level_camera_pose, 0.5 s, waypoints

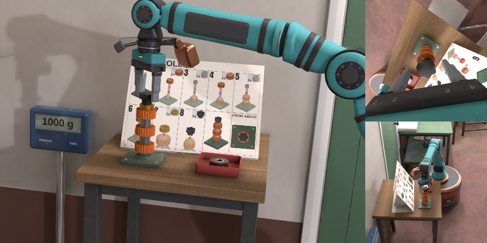R -80 332 1611, 0 100 0, -55 0 84, 80. Base. Camera 528, 2 24 97, 100 -6 0
R480583653500600500445500584080 B500500500

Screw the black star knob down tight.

R487570651500600500416500555080
